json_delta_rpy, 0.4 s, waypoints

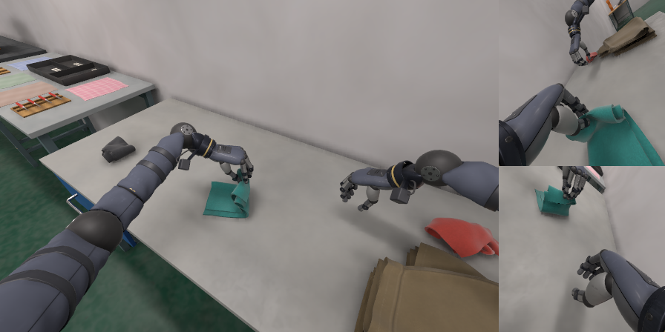R 521 -296 903, 0 0 -100, 77 64 0, 29, tips 15 25 124, 21 68 125, 4 69 125, -13 69 122, -28 71 109. L 614 19 901, -2 -34 -94, 6 94 -34, 6, tips 14 -33 125, 20 -54 127, 4 -54 126, -13 -48 122, -28 -49 109. Base. Head 0 42. Camera 134 0 1388, 74 0 -67, 0 -100 0

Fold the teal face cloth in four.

{"right": {"position": {"x": 0.0, "y": -0.2, "z": -0.1}, "thumb": {"thumb_x": 0.1, "thumb_y": 0.1, "thumb_z": 0.0}, "index": {"index_x": -0.1, "index_y": 0.6, "index_z": 0.2}, "middle": {"middle_x": 0.0, "middle_y": 0.1, "middle_z": 0.0}, "ring": {"ring_x": 0.0, "ring_y": 0.1, "ring_z": 0.0}, "little": {"little_x": 0.1, "little_y": 0.1, "little_z": 0.0}}, "left": {"position": {"x": 0.2, "y": 8.2, "z": 0.1}, "rotation": {"roll": -2.0, "pitch": 0.0, "yaw": 0.0}, "grip": 0.00, "thumb": {"thumb_x": 2.8, "thumb_y": -22.0, "thumb_z": -7.5}, "index": {"index_x": -0.5, "index_y": 13.7, "index_z": -5.0}, "middle": {"middle_x": 0.1, "middle_y": 6.8, "middle_z": -3.3}, "ring": {"ring_x": 0.5, "ring_y": 1.8, "ring_z": -0.8}, "little": {"little_x": 0.1, "little_y": -0.4, "little_z": 0.0}}}
